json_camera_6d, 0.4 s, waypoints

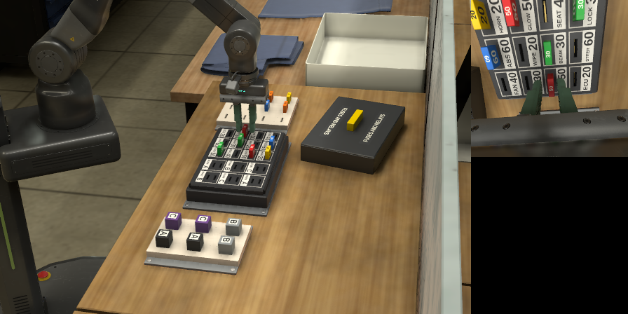R 25 -74 1914, 4 87 49, -97 -7 21, 22. Base. Camera 963, -4 -87 -50
{"arm": {"position": [0.025, -0.074, 1.914], "rotation": [-0.220, 0.491, -0.843, -0.974, -0.071, 0.213], "gripper": 0.022}, "base": [0.000, 0.000, 0.000]}

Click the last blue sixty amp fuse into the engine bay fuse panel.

{"arm": {"position": [0.038, -0.123, 1.940], "rotation": [-0.220, 0.491, -0.843, -0.974, -0.070, 0.214], "gripper": 0.022}, "base": [0.000, 0.000, 0.000]}
